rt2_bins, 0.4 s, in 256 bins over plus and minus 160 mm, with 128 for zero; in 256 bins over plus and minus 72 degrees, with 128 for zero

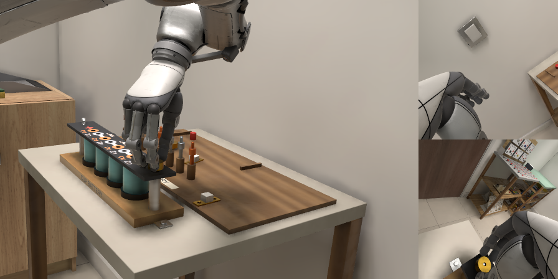R 470 -259 103, 1 1 -100, -88 -48 -1, 24, tips 15 30 134, 26 71 135, 7 71 135, -11 44 71. L 540 342 305, 0 0 -100, -100 0 0, 104, tips 9 10 133, 25 -112 135, 6 -113 135, -11 -113 131. Base. Camera 111 -868 343, 58 76 -28, 81 -59 7

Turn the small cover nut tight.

0 127 128 128 128 128 211 195 128 128 128 128 128 128 128 128 128 128 128 128 128 129 128 128 128 128 0 128 128 128 128 128 128 128 128 128 128 128 128 128 128 128
